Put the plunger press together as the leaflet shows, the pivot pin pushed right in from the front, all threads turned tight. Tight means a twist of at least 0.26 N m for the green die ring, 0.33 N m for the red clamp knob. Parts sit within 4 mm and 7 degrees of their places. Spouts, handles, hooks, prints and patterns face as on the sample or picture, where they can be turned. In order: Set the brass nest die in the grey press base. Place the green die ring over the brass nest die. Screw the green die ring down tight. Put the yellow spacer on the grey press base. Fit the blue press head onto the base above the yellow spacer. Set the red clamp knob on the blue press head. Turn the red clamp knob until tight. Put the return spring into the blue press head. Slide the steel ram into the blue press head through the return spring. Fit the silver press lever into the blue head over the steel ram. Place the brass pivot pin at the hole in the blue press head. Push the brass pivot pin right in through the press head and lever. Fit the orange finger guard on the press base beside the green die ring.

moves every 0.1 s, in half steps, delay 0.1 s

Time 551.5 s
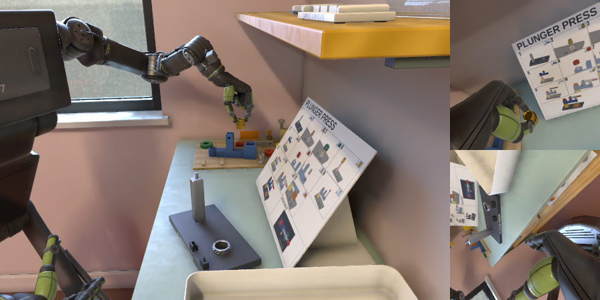C522 R432600375506483598544589513096t515488623i521606624m504606625r487607622l472604602e349580356 L508574494504598480403499477007t515467624i515437625m507455563r490457556l478458551e438546561

L489510394500502500500
L487514398500504500500
L487518401
L487522401499502499500
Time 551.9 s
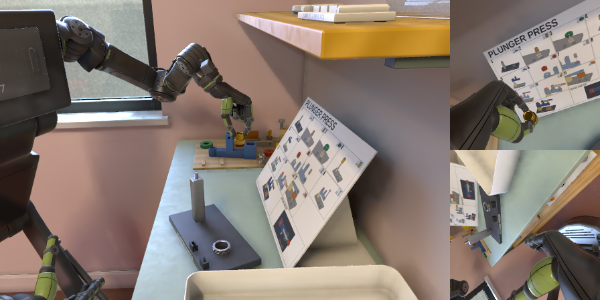C522 R432600374506483598544589513096t515488623i521606624m504606625r487607622l472604602e349580356 L506577471503598480402499479007t515467624i515437625m507455563r490457556l478458551e448558542

L486526402499502499500
L485528401e518522418
L483530402500502500500
L483532405500504500500
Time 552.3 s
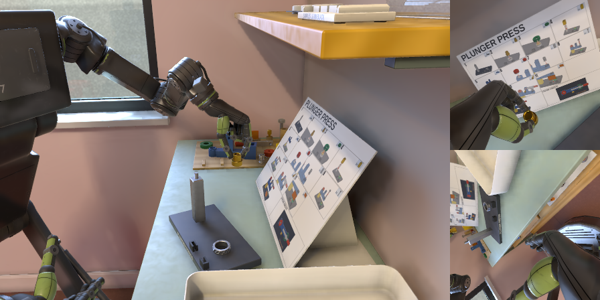C522 R432600374506483598544589513096t515488623i521606624m504606625r487607622l472604602e349580356 L503583449503598480402499480007t515467624i515437625m507455563r490457556l478458551e453565524

L482534406
L480538408499502499500
L477542411
L477544413500502500500
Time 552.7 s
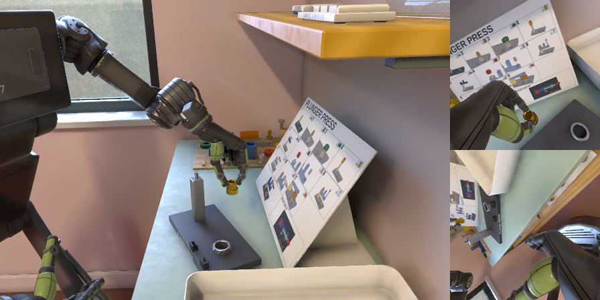C522 R432600374506483598544589513096t515488623i521606624m504606625r487607622l472604602e349580356 L500592428503598480402499482007t515467624i515437625m507455563r490457556l478458551e453569506

L474546419e487508435
L471548427499502499500e484506443
L477542450499502499500
L483534474t500490497
